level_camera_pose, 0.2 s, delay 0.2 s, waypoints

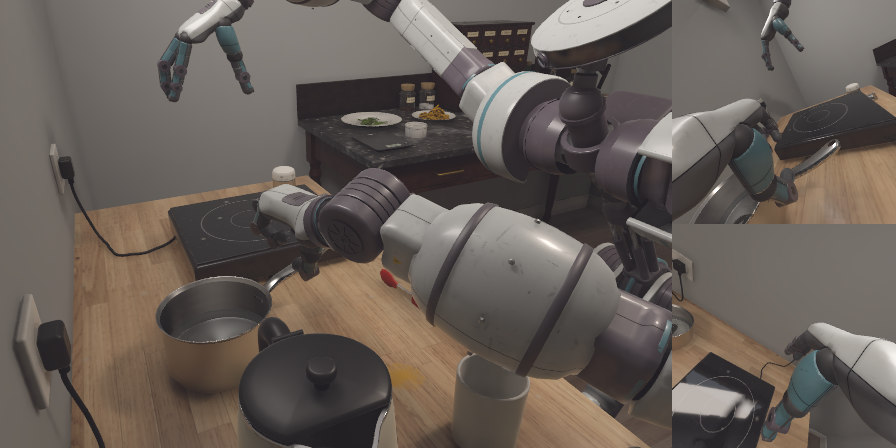R -243 167 968, 0 100 0, -90 0 -43, 119, tips 21 -14 152, 30 130 154, 6 130 155. L -88 365 675, -26 88 41, 67 47 -58, 33, tips 23 -21 138, 23 -95 140, 9 -54 93. Camera 489, 0 43 90, 100 1 0
R439542492500600500410500457119t500500500i500500500m500500500 L478591419474588541567547442033t500500500i500500500m500500500

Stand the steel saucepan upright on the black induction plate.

L478591419474588541567547443029t537479502i501476506m499498521
